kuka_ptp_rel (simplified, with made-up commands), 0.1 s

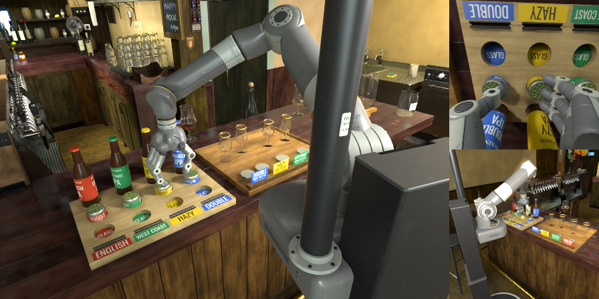R joints 6 53 61 100 -72 71 -51, 511 337 91, -1 1 -100, -26 97 1, 69, tips 0 -47 176, 30 45 178, 0 45 178, -30 45 178. Torso joints 988. Base. Camera -376 403 622, 85 -25 -46, -29 -95 -4

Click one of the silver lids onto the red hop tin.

PTP_REL {A1 1.68, A2 -0.99, A3 0.02, A4 1.93, A5 0.51, A6 -1.62, A7 3.83}
GRIP(68.2)
